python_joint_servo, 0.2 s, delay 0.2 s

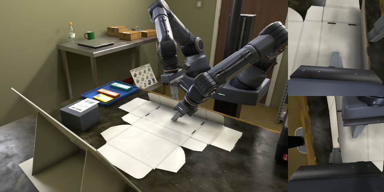R joints 1 45 27 90 -31 55 -52, 501 -40 74, 0 23 -97, 100 0 0, 0. L joints 5 60 21 73 -8 47 -79, 583 11 18, 1 -54 -84, -100 0 -1, 0. Torso joints 539. Base. Camera 1314 443 515, -70 -58 -42, -63 77 -1
right.servo_j([0.019, 0.790, 0.467, 1.570, -0.545, 0.953, -0.901])
right.gripper.move(0.000)
left.servo_j([0.084, 1.048, 0.372, 1.272, -0.143, 0.822, -1.373])
left.gripper.move(0.000)
torso.move(0.539)
base.move(0.000, 0.000, 0.000)

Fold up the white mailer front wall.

right.servo_j([0.195, 0.536, 0.514, 1.806, -0.468, 0.944, -1.021])
left.servo_j([0.082, 1.060, 0.366, 1.274, -0.147, 0.821, -1.372])
